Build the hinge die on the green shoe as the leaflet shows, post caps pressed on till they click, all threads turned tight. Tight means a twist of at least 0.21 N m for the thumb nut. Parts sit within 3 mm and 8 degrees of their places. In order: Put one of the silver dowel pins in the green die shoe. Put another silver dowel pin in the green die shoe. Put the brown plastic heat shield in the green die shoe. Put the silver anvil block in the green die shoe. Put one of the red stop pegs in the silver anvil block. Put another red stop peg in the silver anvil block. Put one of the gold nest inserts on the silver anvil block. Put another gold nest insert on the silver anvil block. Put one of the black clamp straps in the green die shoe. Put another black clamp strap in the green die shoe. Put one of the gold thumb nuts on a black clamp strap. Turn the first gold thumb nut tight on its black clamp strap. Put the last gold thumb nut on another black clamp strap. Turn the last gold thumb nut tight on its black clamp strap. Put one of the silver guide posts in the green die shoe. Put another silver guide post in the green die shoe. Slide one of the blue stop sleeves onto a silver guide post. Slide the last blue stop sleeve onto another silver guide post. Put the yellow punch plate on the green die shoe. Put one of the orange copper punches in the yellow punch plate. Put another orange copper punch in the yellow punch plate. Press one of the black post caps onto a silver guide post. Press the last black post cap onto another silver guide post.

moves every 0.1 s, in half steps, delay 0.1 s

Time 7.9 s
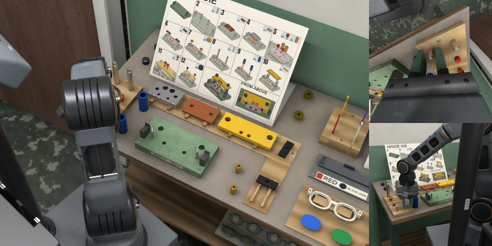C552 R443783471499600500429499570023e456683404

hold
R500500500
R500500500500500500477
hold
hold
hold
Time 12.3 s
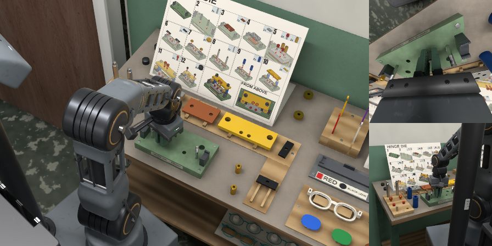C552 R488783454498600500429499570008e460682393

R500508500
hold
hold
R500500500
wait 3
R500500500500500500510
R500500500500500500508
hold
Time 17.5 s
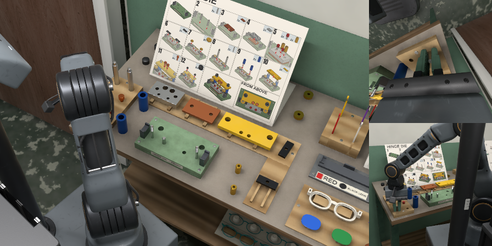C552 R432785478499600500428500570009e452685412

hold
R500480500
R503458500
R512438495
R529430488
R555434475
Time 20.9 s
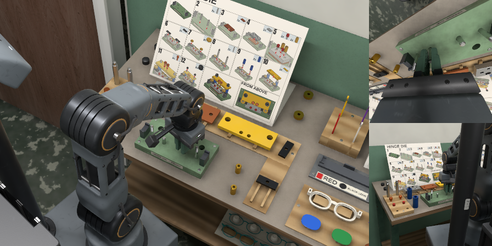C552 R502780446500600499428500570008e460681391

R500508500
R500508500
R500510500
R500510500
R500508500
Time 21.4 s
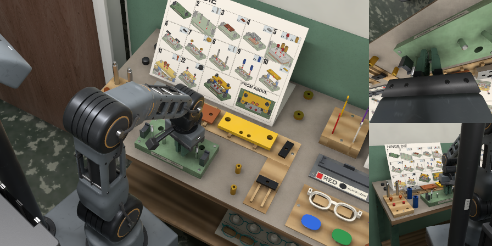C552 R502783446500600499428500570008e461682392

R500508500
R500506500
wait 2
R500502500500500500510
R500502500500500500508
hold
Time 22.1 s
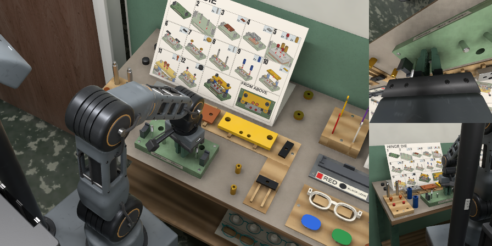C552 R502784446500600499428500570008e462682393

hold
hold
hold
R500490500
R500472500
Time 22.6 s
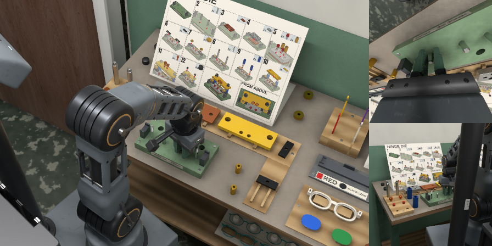C552 R502784446500600499428500570016e462682393

R495454493500504500500
R490446484500510500500
R491452492500518500500
R500468516500528500500
R509484536500534500540
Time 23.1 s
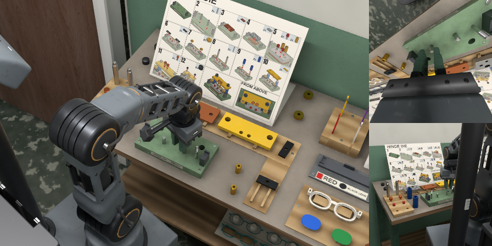C552 R500773445500600500436500577016e456682386

R514494543501538498540
R514500543503538497540
R514504543503536497540
R517506543501536498540
R517510543501536498540
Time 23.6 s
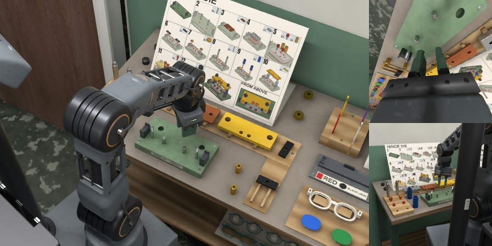C552 R504772456502600500466500594029e461682393

R518512541501536496535
R518512541501536496500
R518514541501536498500
R519516542501538498500
R519516542501538498500
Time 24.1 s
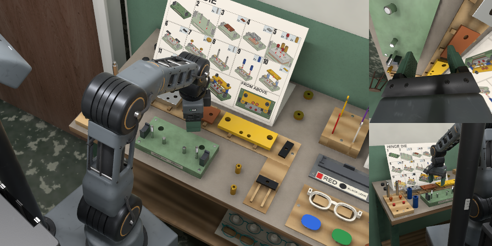C552 R508775468504600499501501600068e467683404

R518516544500536500500
R518514544500536503500
R517514543500536503500
R515514538502532504500
R510514535503528505500
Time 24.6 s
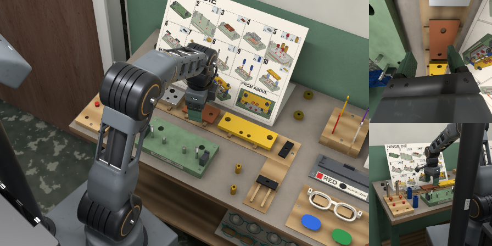C552 R513780480503600498535501594068e474688416

R505514525503522505500
R502516517503514503500
R499512510502508501500
R499506504
hold
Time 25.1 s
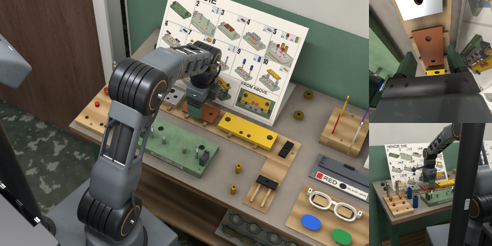C552 R514783485499600499549501587068e477691422

hold
hold
R503512500
R504524498
R504524498
R501516498
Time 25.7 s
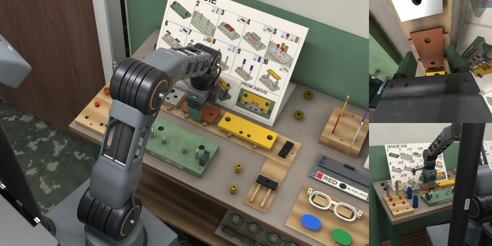C552 R515786485499600499549501587068e478692423

R500510500
R500506500
R500504500
hold
R500500500500500500460
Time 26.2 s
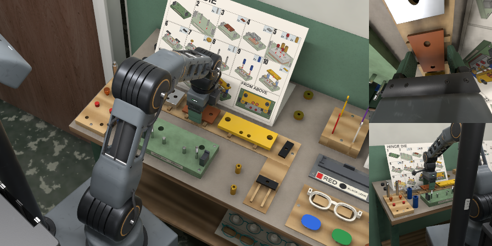C552 R515789485499600500549501587068e479692424

R500500500500500500460
R500500500500500500460
hold
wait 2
R500500500500500500460
R500500500500500500490
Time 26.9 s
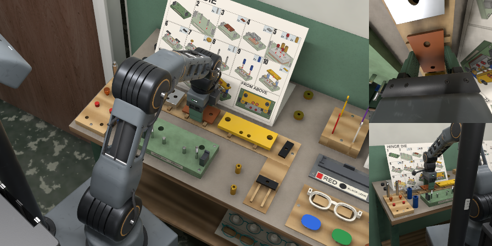C552 R515789485499600499549501587055e479692424

R500500500500500500490
R500500500500500500490
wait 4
R498480496
R495460491
R483448473
R472448453
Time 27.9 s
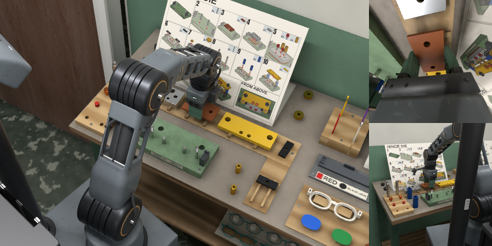C552 R514783483499600500549501587055e478691421

R460452433
R452462418
R448478410
R446490408
R453504422
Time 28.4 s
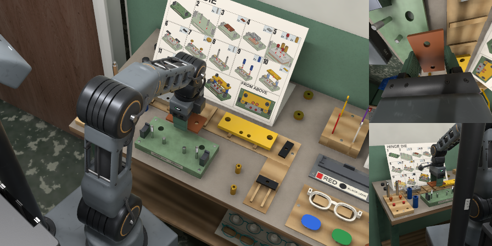C552 R502774463500600500549500587055e466683401

R463514438
R477520459
R487520478
R496514492
hold
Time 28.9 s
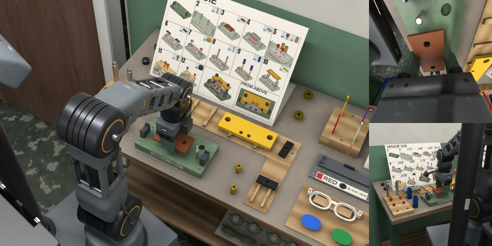C552 R495777450499600500549501587055e459681389

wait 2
R500502500
R500504500
R500508500
R501510498
R501512498
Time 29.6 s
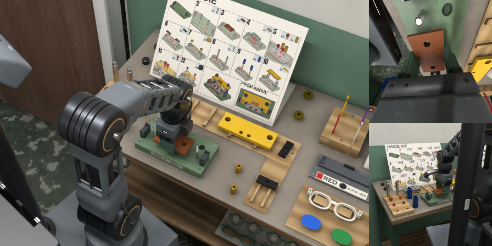C552 R495779450499600499549501587055e459681390

R500510500
R500510500
R500510500
R500510500
R500512500
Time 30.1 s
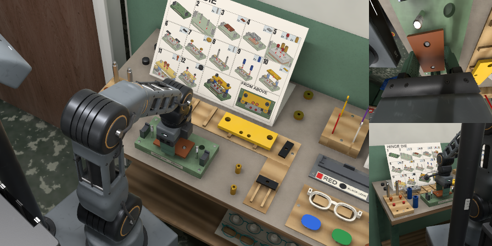C552 R495782450499600499549501587055e460681391

R500512500
R500510500
R500510500
R500512500
R500508500
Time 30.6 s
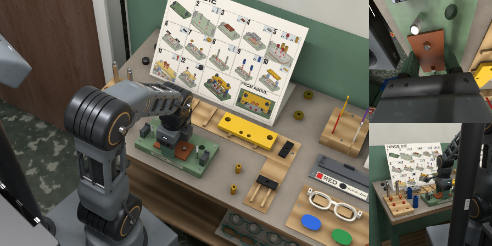C552 R495785450499600499549501587055e461682394

hold
hold
R500500500
hold
hold
hold
R500500500500500500510
R500500500500500500508
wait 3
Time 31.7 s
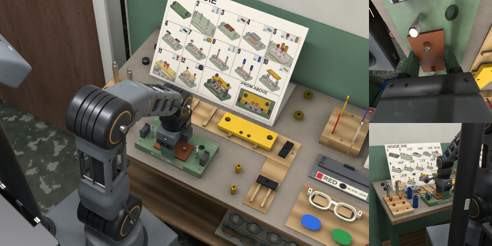C552 R495786450499600499549501587058e462682394

hold
R500494500
R500480500
R499464507
R496448523
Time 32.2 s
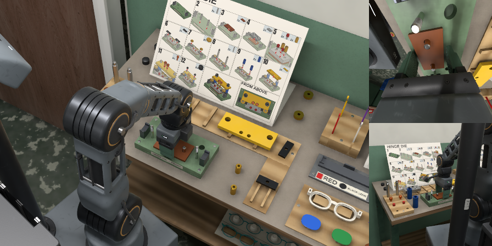C552 R495783450499600499549501587063e461682393

R495442543500502500506
R492450566
R490462583
R490474590
R490486593
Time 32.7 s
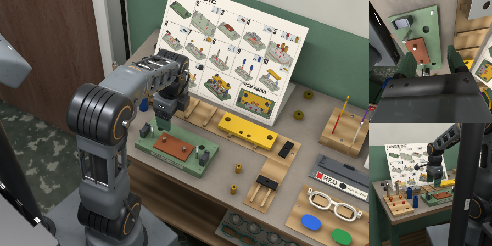C552 R493770467499600499550501587069e462682396

R489498595
R487510596
R488522592
R490532583
R493540562
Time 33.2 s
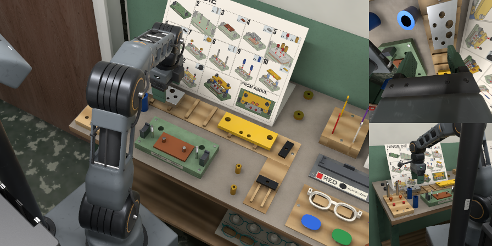C552 R489772492499600499550501587069e467687416

R495544540
R499536520
R499526507
hold
hold
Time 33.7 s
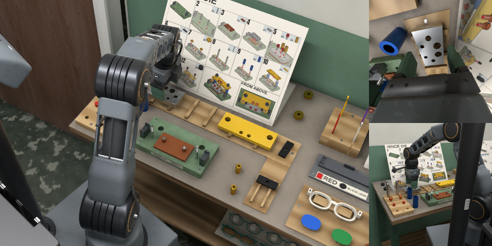C552 R488781500499600499550501587069e469692427

hold
R504512501500498500500
R506526502
R504532501
R501528498
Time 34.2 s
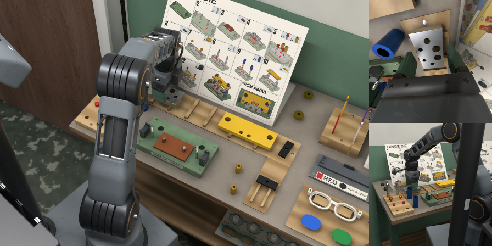C552 R489785500499600499549501587069e469693428

R500518500
R500510500
R500506500
R500502500
hold
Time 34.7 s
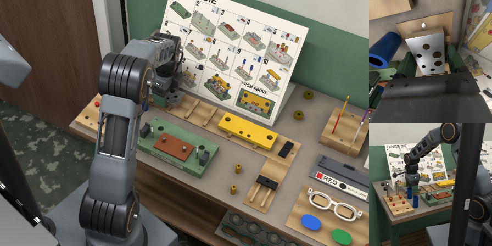C552 R489788500499600499549501587069e470694430

R500498500500500500460
R500500500500500500460
R500500500500500500460
hold
R500500500500500500460
R500500500500500500490
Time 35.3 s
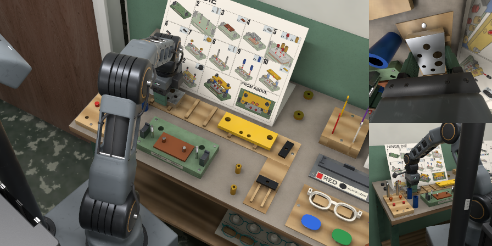C552 R489788500499600499549501587056e470694430

R500500500500500500490
R500500500500500500490
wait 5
R500480500
R501458496
R502432486
R505414473
R507412451
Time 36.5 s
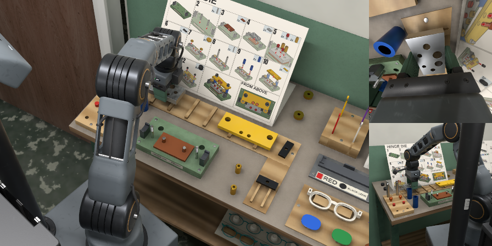C552 R489783499499600499549501587056e469691426

R508418428
R510436410
R511454400
R512474395
R512492392
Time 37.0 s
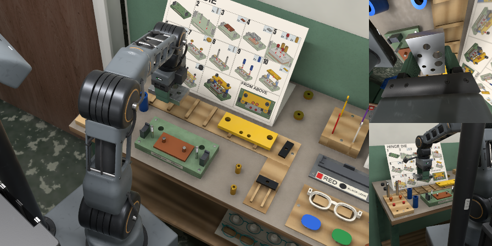C552 R491763481499600500549501587056e464683404

R512518395
R513538404
R509552430
R505554457
R502546478
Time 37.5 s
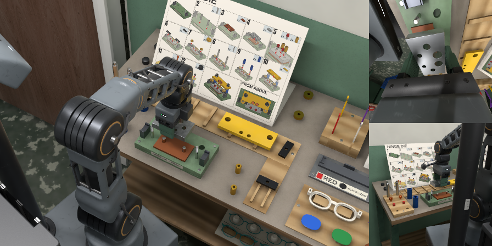C552 R495769453499600500549501587056e458681387

R501532490
R500514497
hold
hold
hold
R500498497
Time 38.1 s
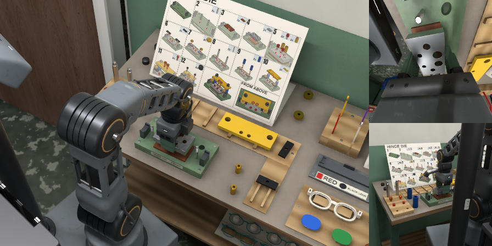C552 R495777450499600499549501587056e459681389

R500502497
R500504500
R500506500
R500508500
R500508500
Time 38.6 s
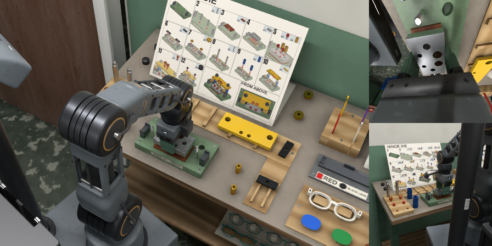C552 R495779450499600499549501587056e459681390

R500506500
R500506500
R500506500
R500506500
R500506500
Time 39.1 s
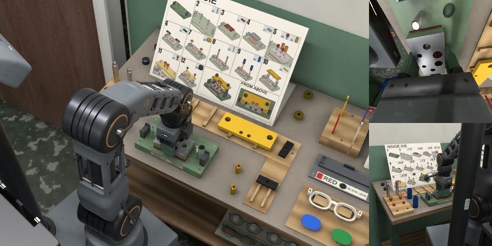C552 R495782450499600499549501587056e460681392

R500506500
hold
hold
R500496500
hold
hold
hold
R500500500500500500510
R500500500500500500507
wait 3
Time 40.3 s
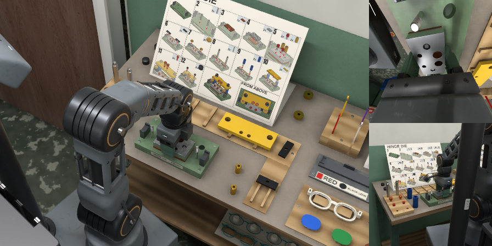C552 R495783450499600499549501587056e461682393

hold
hold
R500488500
R498470499
R486450507
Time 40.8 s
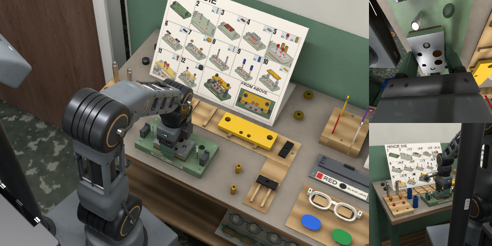C552 R495781450499600499549501587063e460682392

R471438520500500500464
R448442537
R431456552
R419472560
R413484563
